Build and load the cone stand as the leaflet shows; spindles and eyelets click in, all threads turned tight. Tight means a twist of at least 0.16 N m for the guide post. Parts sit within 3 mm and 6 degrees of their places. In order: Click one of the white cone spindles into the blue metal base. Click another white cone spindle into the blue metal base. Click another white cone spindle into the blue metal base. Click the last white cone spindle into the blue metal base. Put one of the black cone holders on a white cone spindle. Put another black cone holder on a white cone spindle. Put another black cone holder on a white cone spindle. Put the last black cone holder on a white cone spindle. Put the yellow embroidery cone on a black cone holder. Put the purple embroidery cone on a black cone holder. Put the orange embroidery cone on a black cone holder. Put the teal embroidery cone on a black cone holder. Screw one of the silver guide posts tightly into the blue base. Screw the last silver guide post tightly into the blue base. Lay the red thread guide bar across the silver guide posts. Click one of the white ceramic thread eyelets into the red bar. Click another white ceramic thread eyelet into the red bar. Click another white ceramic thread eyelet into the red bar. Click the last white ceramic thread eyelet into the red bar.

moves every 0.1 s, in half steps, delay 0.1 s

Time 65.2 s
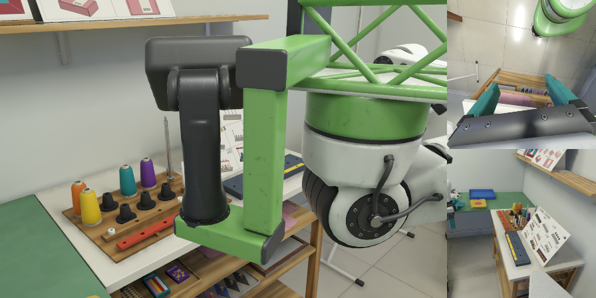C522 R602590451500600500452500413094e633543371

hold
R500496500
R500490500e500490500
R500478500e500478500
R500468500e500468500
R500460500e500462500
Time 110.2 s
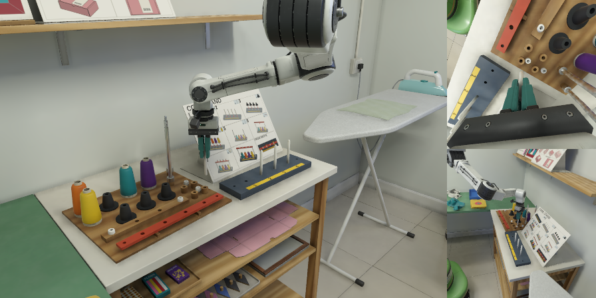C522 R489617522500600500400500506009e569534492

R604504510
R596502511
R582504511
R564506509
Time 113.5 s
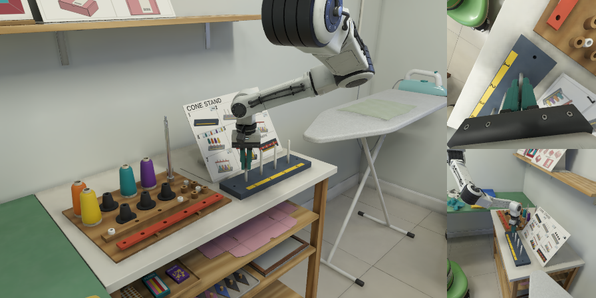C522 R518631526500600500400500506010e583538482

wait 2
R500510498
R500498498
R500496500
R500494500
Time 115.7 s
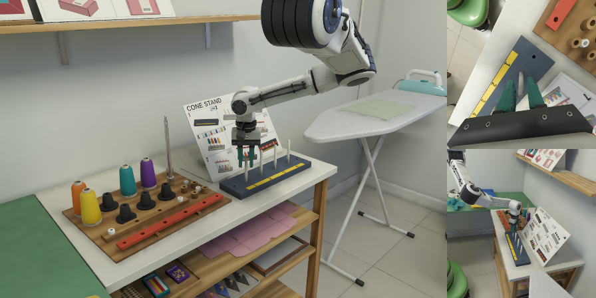C522 R518627526500600501400500506026e585536482

R484442494
R464462491
R438480483500500500500
R416488479
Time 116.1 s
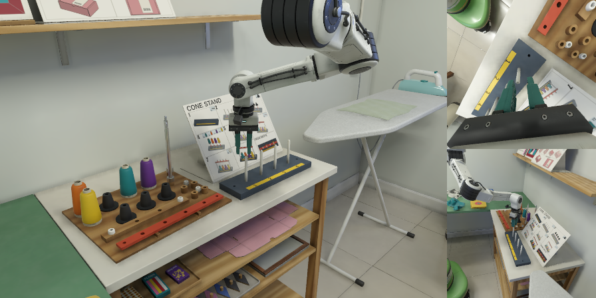C522 R514615525500600500400500506026e585530485

R402498474
R398508472e429518533
R398520470e422524529
R400528470e418530523
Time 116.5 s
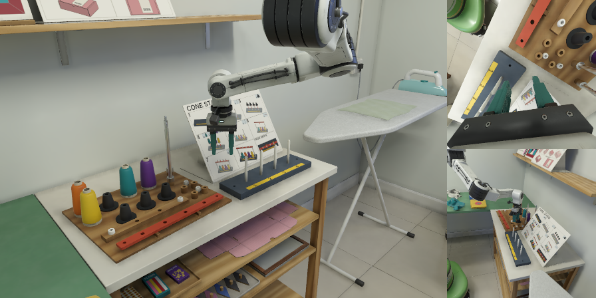C522 R493615520500600500400500506046e569534492

R401534468e416534517
R401536466e416532513
R401534464
R403532461
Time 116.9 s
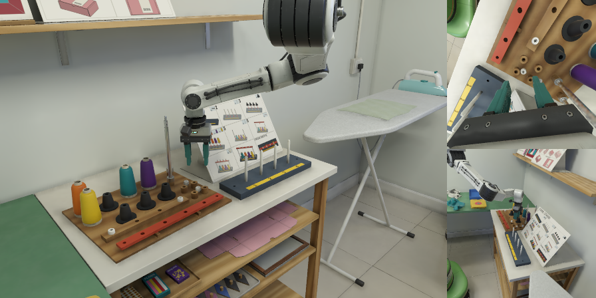C522 R472622512500600500400500506046e551541495

R403528459
R403524459e410522497
R407520457e412516495
R413516459e418514491
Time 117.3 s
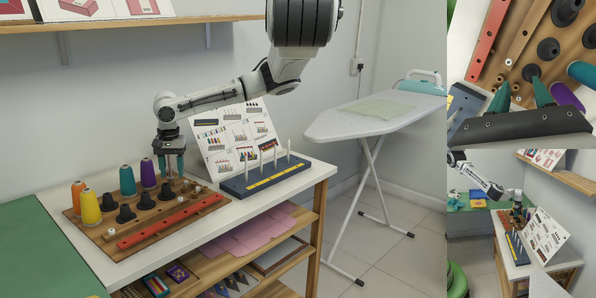C522 R455627505501600500400501506046e537545495

R427514465e432514489
R444514473e446510489
R462510481
R478506488
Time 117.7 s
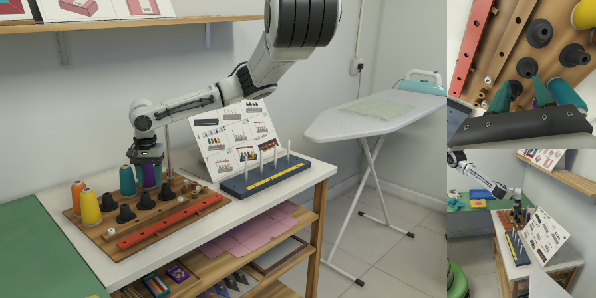C522 R438631497500600500400501506046e520548492

R490504494
R496502498
R498500500
hold
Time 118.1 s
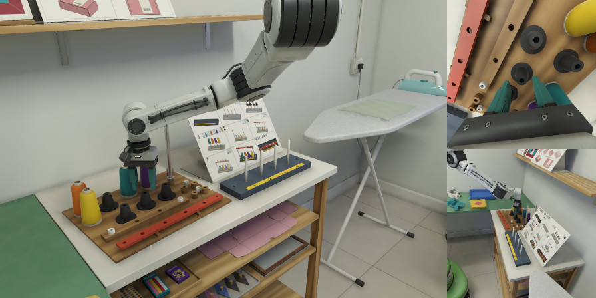C522 R436632496500600500400500506046e518549491

hold
R500500500
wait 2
R500518498
R500536498
R500544498
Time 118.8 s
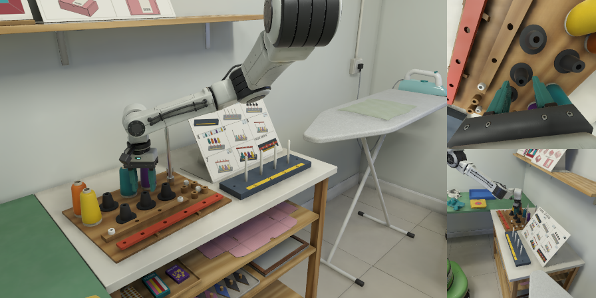C522 R436634496500600500400500506046e518549491

R500538500
R500524500
hold
hold
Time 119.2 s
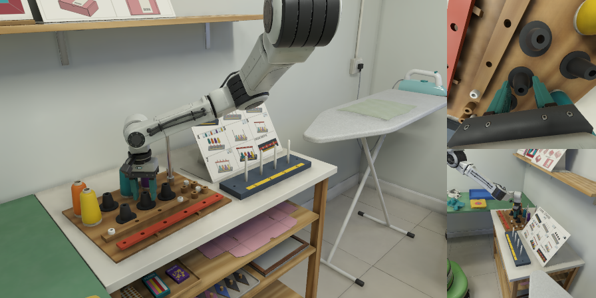C522 R436641496500600500400500506046e516553488

R502498500500500500480
hold
hold
hold
hold
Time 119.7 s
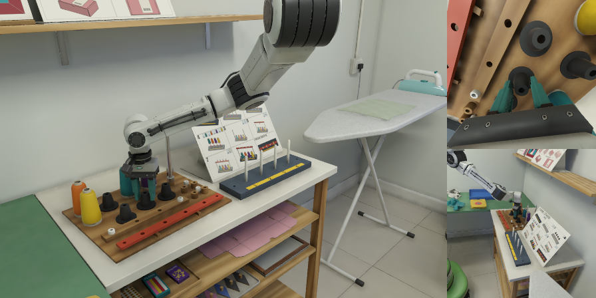C522 R436641496500600500400500506033e517553488

hold
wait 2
R500476500e504484510
R504452502e514474518
R520430512e532466525
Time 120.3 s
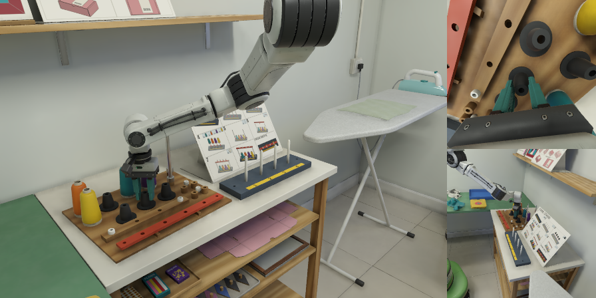C522 R436639496500600500400500506031e517552489

R538422521e550462529
R561426537
R579440545
R591456551
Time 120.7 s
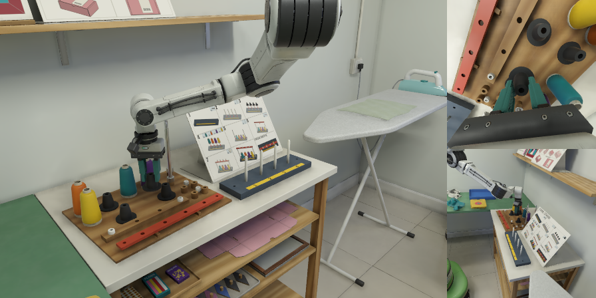C522 R443625500500600500400500506031e527545495

R597468555e590472509
R599476554e586470505
R597478557e584472499
R597480557e580474493
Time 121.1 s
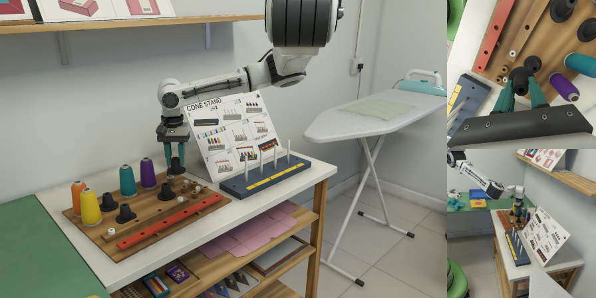C522 R463617511500600500400500506031e545539497

R597480559e576474491
R595478561e570472489
R593476561e564472489
R593474565e556470489
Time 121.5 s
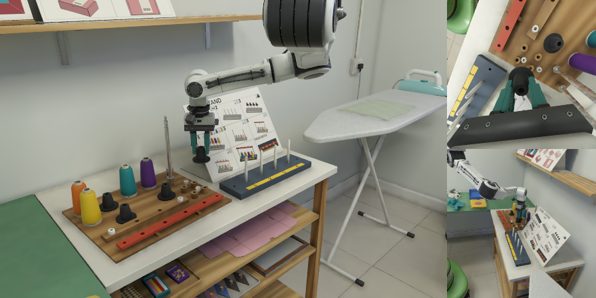C522 R485612525500600500400500506031e564533495

R593474565e552472487
R593478563e548474485
R597484557e548476483
R601490550e546482481
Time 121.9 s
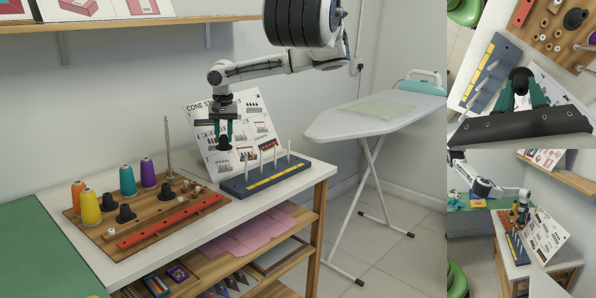C522 R504608538500600500400500506031e575527492

R605492548e544486479
R605496546e540488479
R605498544e536490479
R607500540e532492482
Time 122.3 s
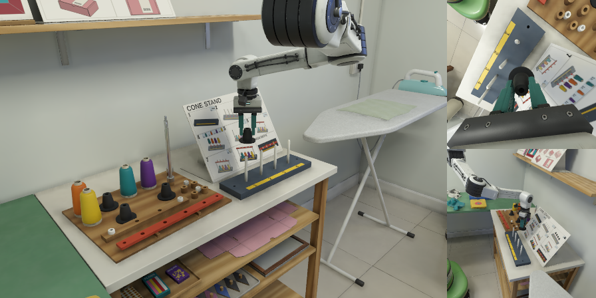C522 R523606548500600500400500506031e581525489

R607502540e528490482
R605504538
R599504536
R582506531
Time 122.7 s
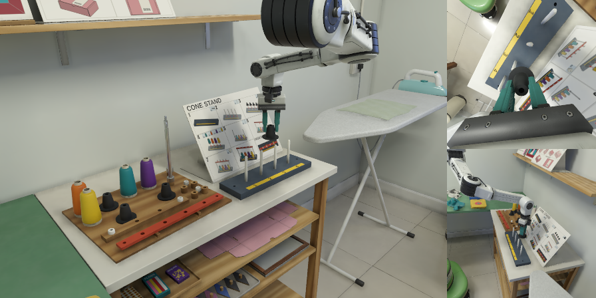C522 R545607556500600500400500506031e587524485

R564508525
R544508515
R526506508
R512502504
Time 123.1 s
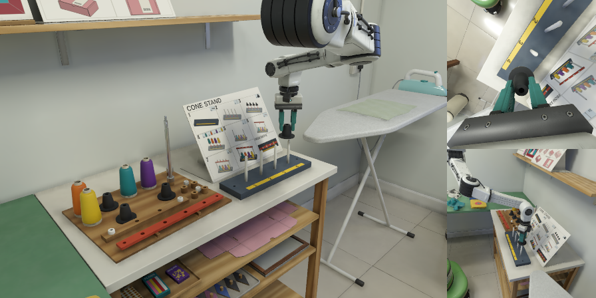C522 R560609562500600500400500506031e588525484

R506502502
hold
R502500500
hold
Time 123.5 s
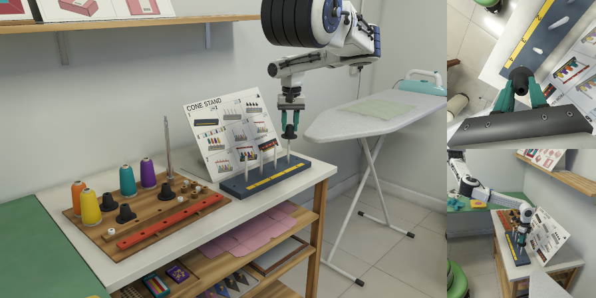C522 R561609562500600500400500506031e588525484

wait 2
R500512500
R500524500
R500532500e490512504
R500532502
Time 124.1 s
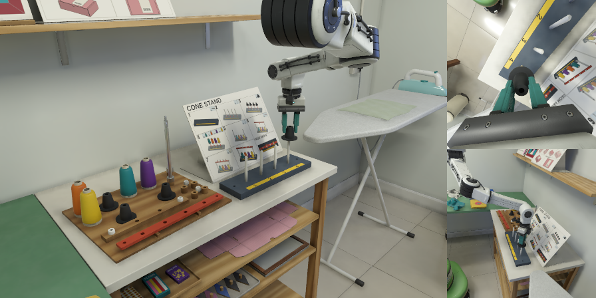C522 R561612562500600500400500506031e587527484

R500540502
R500554500
R500564498
R500566500
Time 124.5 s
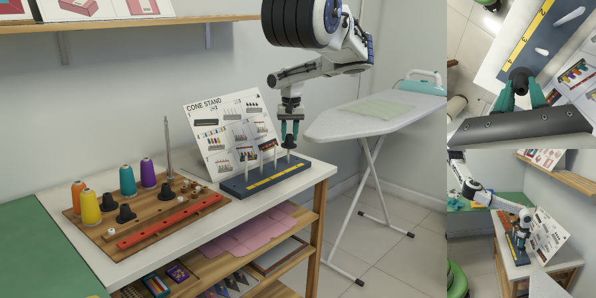C522 R561622563500600500400500506031e582533485

R500558500
R500548500e474522504
R500536500
R500528500
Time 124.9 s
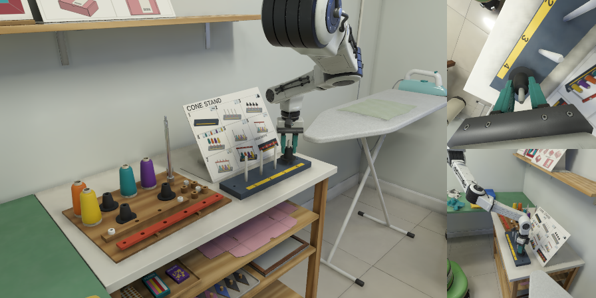C522 R561634562500600500400500506031e577539486

R500516498
hold
hold
R500500500
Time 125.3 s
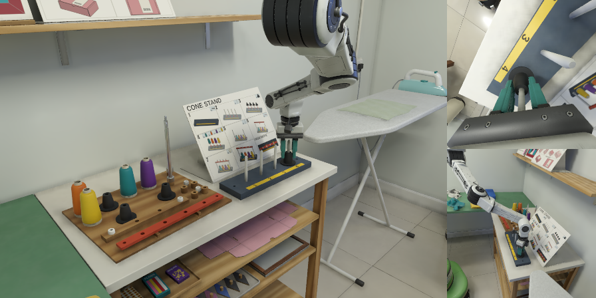C522 R561636562500600500400500506031e576540486

hold
hold
R500500500500500500515
hold
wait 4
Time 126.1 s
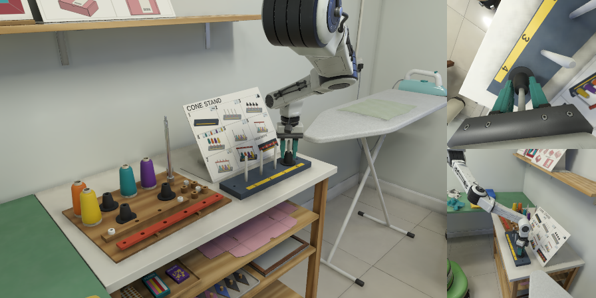C522 R561636562500600500400500506043e575540486

hold
hold
R500486500
R500462500
R500434500
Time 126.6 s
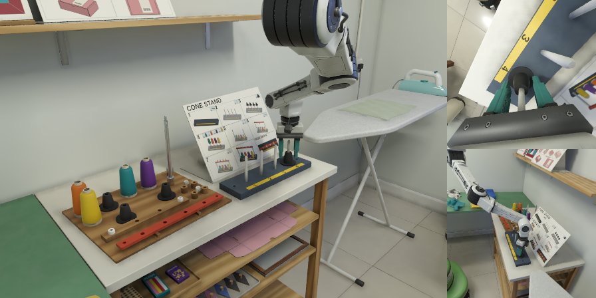C522 R561636562500600500400500506046e576540486

R500414500e542448495
R496414498e538446495
R486430494
R466456487
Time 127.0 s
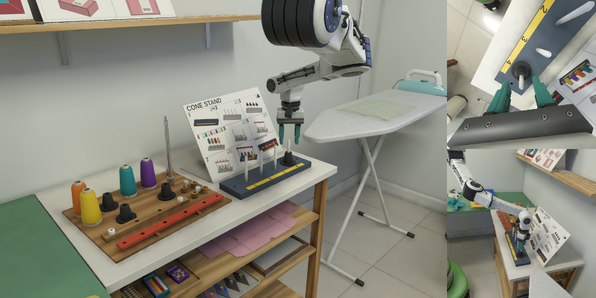C522 R561620562501600500400501506046e584531485

R446478477
R423492467
R405498461e492500506
R393500458e484500512
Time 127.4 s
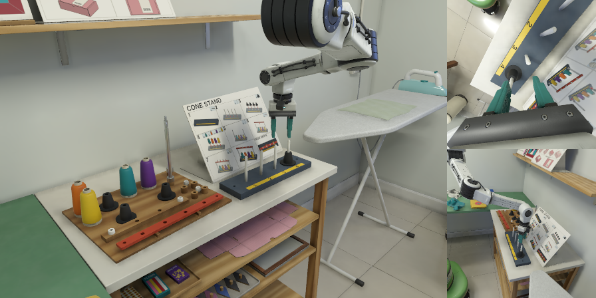C522 R550614558500600500400500506046e586528484

R393502458
R393502456
R395506452
R397508446e468514514
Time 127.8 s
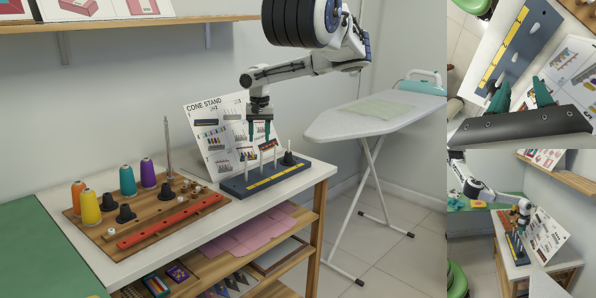C522 R528614549501600500400501506046e582529487

R401510444e466514515
R403514441e464520513
R405518437e460526511
R407518433e458528511
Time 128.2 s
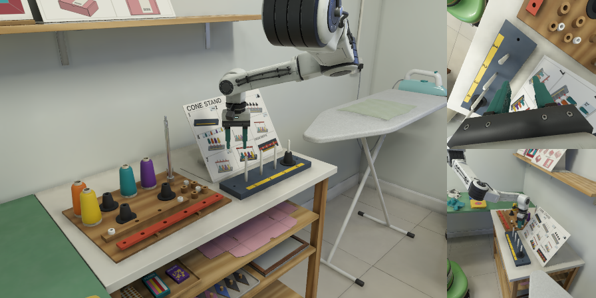C522 R505617536500600500400500506046e573535490

R411520429e456528509
R413524427e454532507
R415524427e450534505
R417526425e446536503
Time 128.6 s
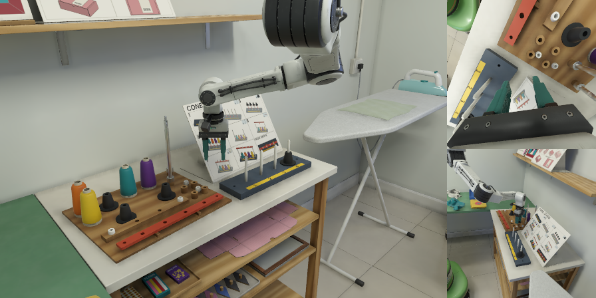C522 R487622521500600500400500506046e563541492

R415524425e444534501
R413520427e434530503
R411518431e428530501
R409516433e422528499
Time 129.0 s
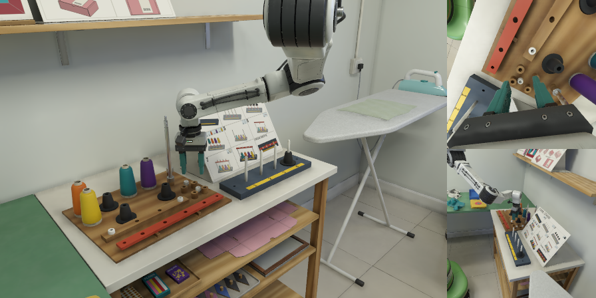C522 R471626507500600500400500506046e553546492

R407514435e416526497
R403510438e412522495
R401506442e408518491
R403506443e406514487
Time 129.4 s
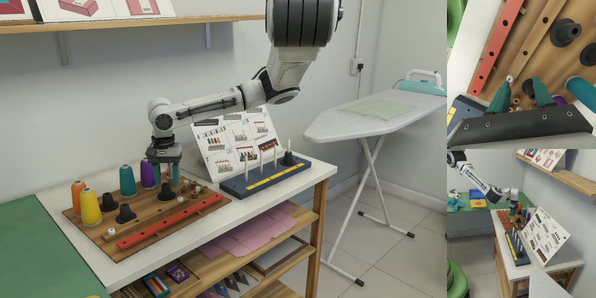C522 R452629494501600500400501506046e536551491

R405506447e408510483
R415506451e416506481
R429506459e430504481
R448506471e450504485
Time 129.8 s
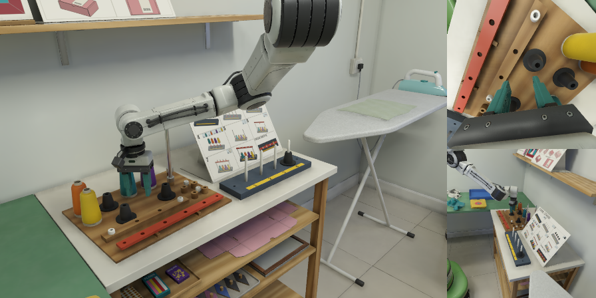C522 R433630482501600500400501506046e516554488

R468506482e468504488
R482502492e484502494
R492500496e494500498
R496502498e498500498
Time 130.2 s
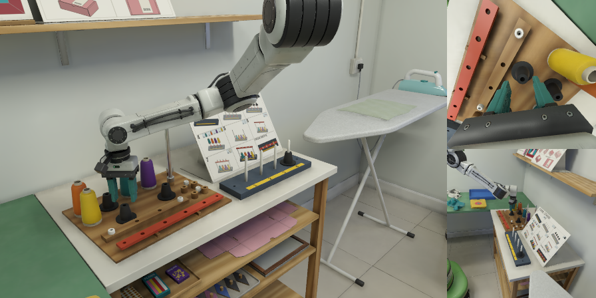C522 R425631478500600500400500506046e508554485

hold
hold
hold
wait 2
R502518498
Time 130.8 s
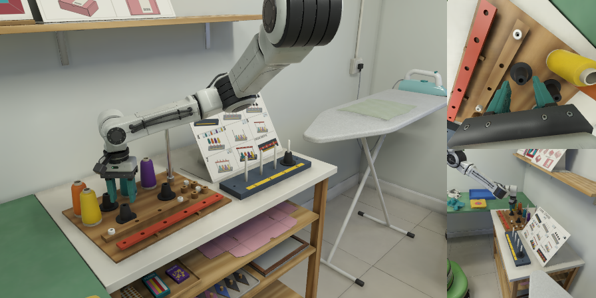C522 R424632478500600500400500506046e508554485

R502536496
R502544496
R500538500
R500522500
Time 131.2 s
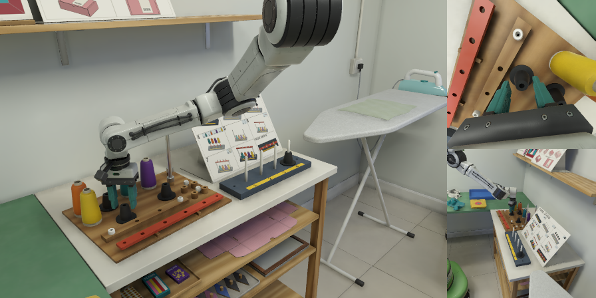C522 R425638477500600500400500506046e507557483

R500508500
hold
R500500500500500500480
hold
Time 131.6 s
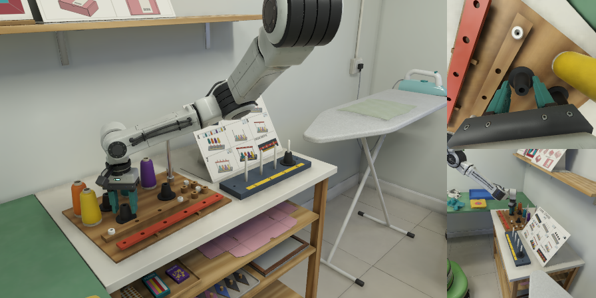C522 R425641477500600500400500506046e507558482

hold
hold
hold
hold
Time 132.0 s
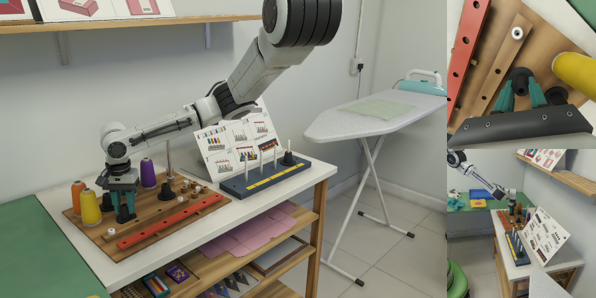C522 R425641477500600500400500506030e507558482

hold
R500498500500500500495
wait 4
R504484502e506490510
R506470506e510484516
R514466514e520484518
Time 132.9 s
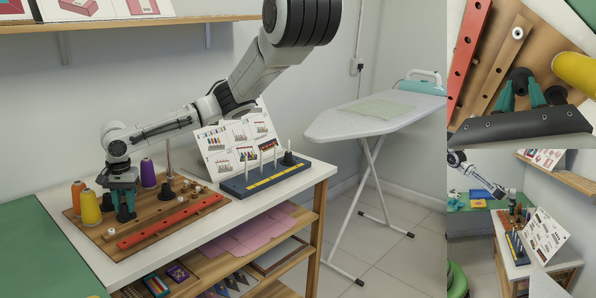C522 R425639478500600500400500506030e507558482

R524472522e528488518
R541472537e544486523
R555468551e558482527
R565464563e568478527
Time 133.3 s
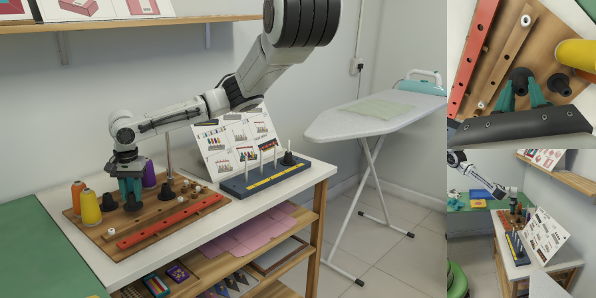C522 R431633483500600500400500506030e513555487

R571462569e574474527
R577464571e576474523
R579464571e576472519
R579464569e576472515
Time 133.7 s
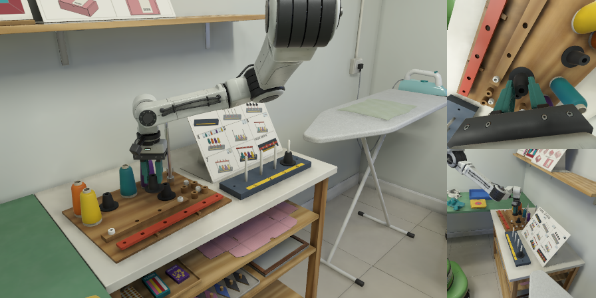C522 R446625498500600500400500506030e528550492

R581466567e572470513
R585470565e574472507
R587470563e574472503
R589472561e574472499
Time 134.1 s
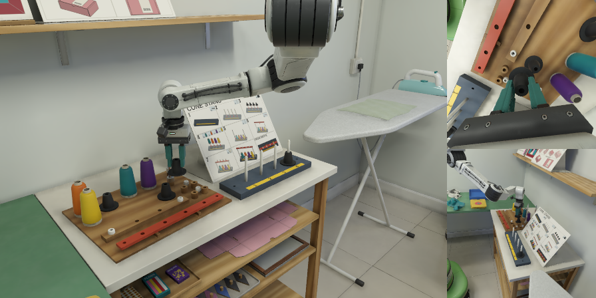C522 R465618513500600500400500506030e548542495

R589474559e572472497
R591476557e568474493
R595478553e568474489
R597478551e568474485
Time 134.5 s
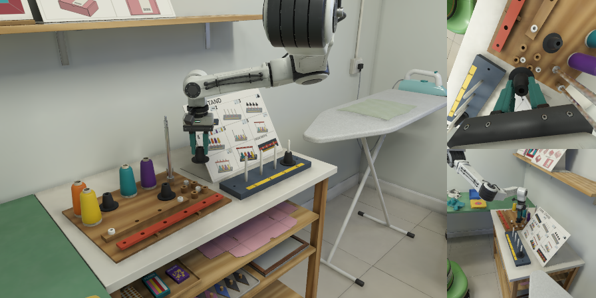C522 R484613525500600500400500506030e562537494

R599482548e566474483
R599484546
R601486544
R603488540
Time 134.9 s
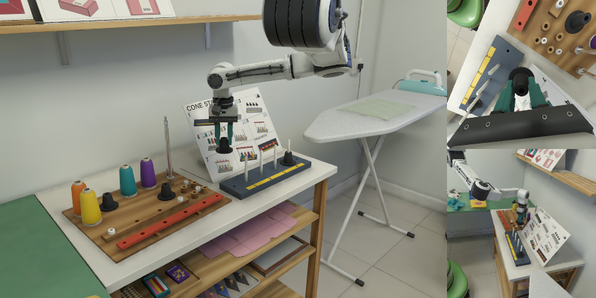C522 R502610534500600500400500506030e572533491

R603490538e554480475
R605492536e550480475
R605494534e546484473
R601494532e540486475
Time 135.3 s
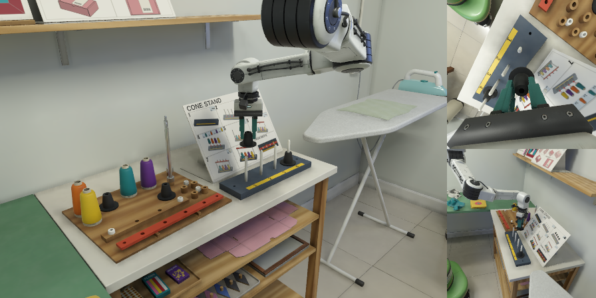C522 R524608542500600500400500506030e583530486

R592498531e532488480
R578502527e524492484
R564504519e518496486
R542504513e510498492
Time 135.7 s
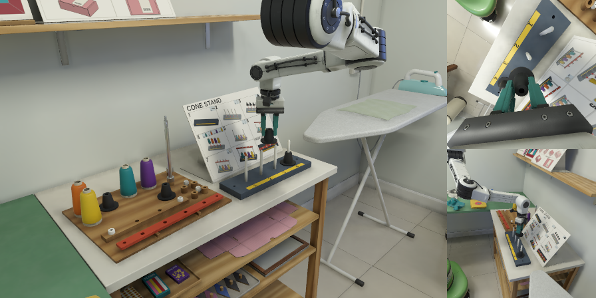C522 R543608549500600500400500506030e591527481

R524504508e504500496
R512504504e502500498
R506502502
hold
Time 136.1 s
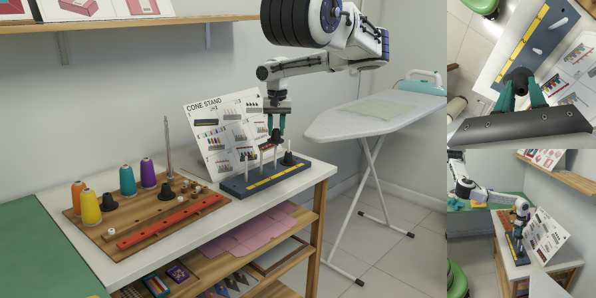C522 R546609550500600500400500506030e592527480

R500500500
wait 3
R500512500
R500524500
R500530500
